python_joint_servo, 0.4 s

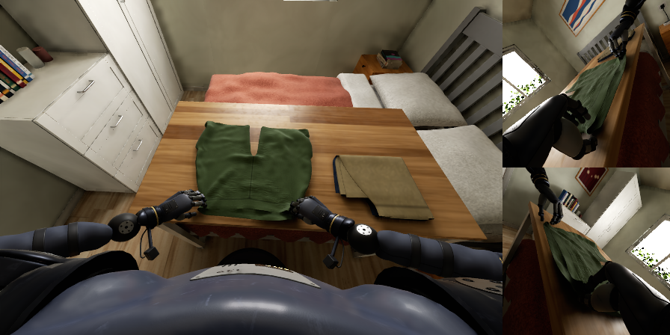R joints 15 72 -76 130 -39 -20 81, 317 -143 26, 26 29 -92, 62 68 39, 0, tips 16 41 126, 22 52 126, 8 52 126, -12 47 121, -28 49 109. L joints -15 79 -43 127 -82 -8 124, 312 207 27, 26 -29 -92, -60 69 -39, 33, tips 15 -23 124, 21 -71 125, 4 -71 125, -13 -71 122, -28 -74 109. Torso joints 729. Base. Head 3 57. Camera 120 4 627, 54 3 -84, 5 -100 0
right.servo_j([0.270, 1.251, -1.320, 2.276, -0.676, -0.348, 1.418])
right.gripper.move(0.000)
right.move_thumb(0.016, 0.041, 0.126)
right.move_index(0.022, 0.052, 0.126)
right.move_middle(0.008, 0.052, 0.126)
right.move_ring(-0.012, 0.047, 0.121)
right.move_little(-0.028, 0.049, 0.109)
left.servo_j([-0.267, 1.385, -0.753, 2.217, -1.423, -0.143, 2.164])
left.gripper.move(0.033)
left.move_thumb(0.015, -0.023, 0.124)
left.move_index(0.021, -0.071, 0.125)
left.move_middle(0.004, -0.071, 0.125)
left.move_ring(-0.013, -0.071, 0.122)
left.move_little(-0.028, -0.074, 0.109)
torso.move(0.729)
base.move(0.000, 0.000, 0.000)
head.move(0.051, 1.001)

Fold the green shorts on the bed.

right.servo_j([0.270, 1.252, -1.320, 2.276, -0.675, -0.347, 1.417])
right.move_thumb(0.021, 0.084, 0.100)
right.move_index(0.019, 0.026, 0.113)
right.move_middle(0.005, 0.038, 0.119)
right.move_ring(-0.012, 0.047, 0.122)
right.move_little(-0.027, 0.049, 0.109)
left.servo_j([-0.320, 1.503, -0.781, 2.207, -1.844, -0.264, 2.610])
left.move_middle(0.004, -0.072, 0.125)
left.move_ring(-0.013, -0.071, 0.121)
